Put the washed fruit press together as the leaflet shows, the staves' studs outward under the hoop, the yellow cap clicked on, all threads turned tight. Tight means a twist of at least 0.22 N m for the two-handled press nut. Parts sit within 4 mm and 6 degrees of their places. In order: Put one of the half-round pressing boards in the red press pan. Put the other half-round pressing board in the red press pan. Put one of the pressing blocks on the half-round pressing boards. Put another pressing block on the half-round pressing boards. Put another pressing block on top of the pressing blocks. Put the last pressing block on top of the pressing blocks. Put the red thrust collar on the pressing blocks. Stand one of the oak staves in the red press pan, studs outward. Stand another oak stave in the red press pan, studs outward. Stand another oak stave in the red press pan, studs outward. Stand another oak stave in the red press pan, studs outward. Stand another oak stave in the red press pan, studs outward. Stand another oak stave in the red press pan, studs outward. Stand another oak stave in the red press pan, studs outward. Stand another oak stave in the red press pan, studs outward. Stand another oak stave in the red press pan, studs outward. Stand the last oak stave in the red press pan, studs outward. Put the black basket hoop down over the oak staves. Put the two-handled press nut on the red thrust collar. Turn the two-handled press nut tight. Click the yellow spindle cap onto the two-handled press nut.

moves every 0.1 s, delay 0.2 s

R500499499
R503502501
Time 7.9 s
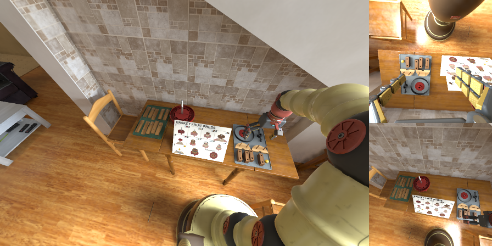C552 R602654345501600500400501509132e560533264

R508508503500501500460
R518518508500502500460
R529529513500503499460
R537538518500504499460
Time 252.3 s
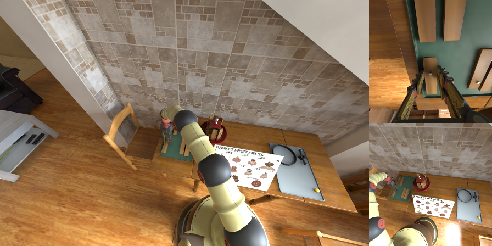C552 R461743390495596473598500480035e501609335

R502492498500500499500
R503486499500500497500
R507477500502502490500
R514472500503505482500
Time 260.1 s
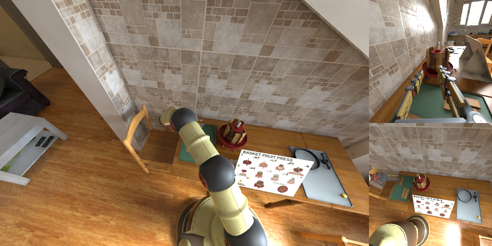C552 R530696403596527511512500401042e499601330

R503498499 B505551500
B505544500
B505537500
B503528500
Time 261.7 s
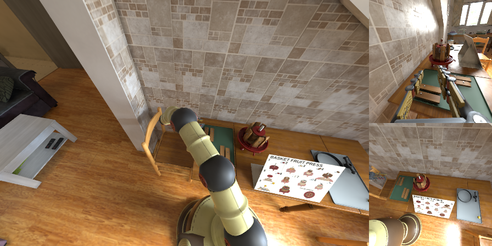C552 R530695403596527511512500401042e500601330

R515520508514527514500
R518525509516532517500
R519526510517534518500
R519526510517535518500
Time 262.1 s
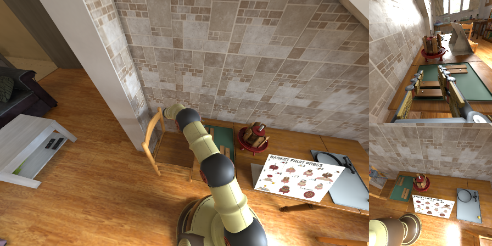C552 R534702406591541491484513402042e505608336

R518526510517535518500
R517526510518536517500
R516526510518536516500
R516526511518536516500
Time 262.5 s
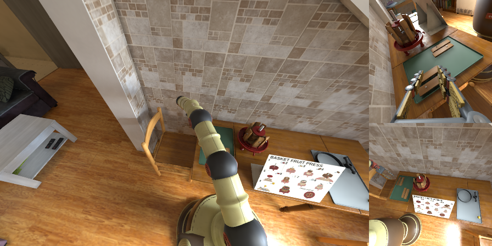C552 R541715410564567463434524429042e521618345

R516525511518536516500
R516523511517535516500
R514521510515532514500
R510515507512524511500
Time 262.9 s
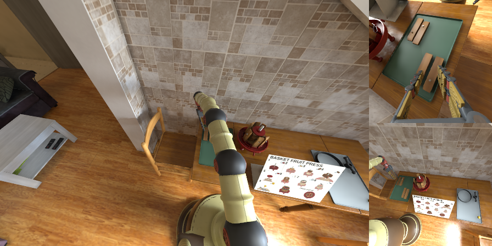C552 R547727415524588459403517480042e539620348

R506508504508515507500
R503502501504507503500
hold
hold
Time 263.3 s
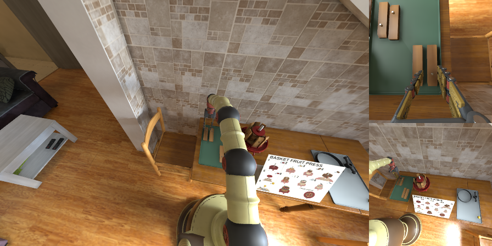C552 R551734420496596472402501518042e551615347

hold
hold
hold
hold
R500500498
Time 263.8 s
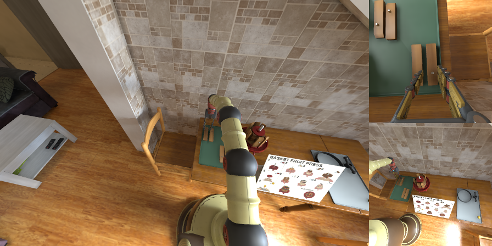C552 R551735420495596473402500520042e552615347

R500503498
R499508498
R499512498501499501500
R499514498
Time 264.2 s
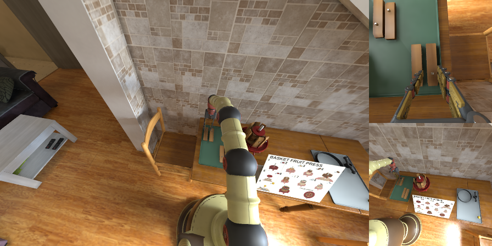C552 R551736420495596473402500520042e552616347

R500514498
R500510498
R500505498
R500501499
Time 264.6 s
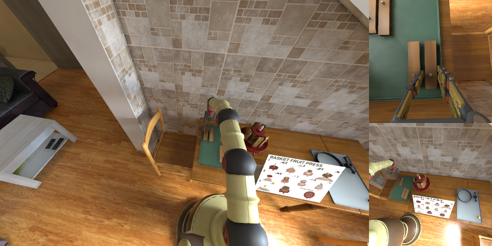C552 R551743420494596473402499519042e552620348

hold
hold
hold
R501499498500500500486
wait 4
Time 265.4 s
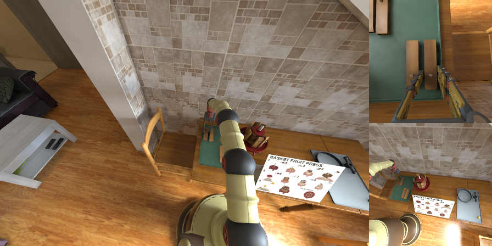C552 R550744420494596473402499519042e552621348

hold
hold
hold
hold
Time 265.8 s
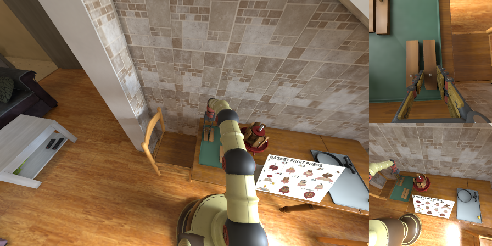C552 R550744420494596473402499519036e552621348

R501498498500500500490
hold
hold
hold
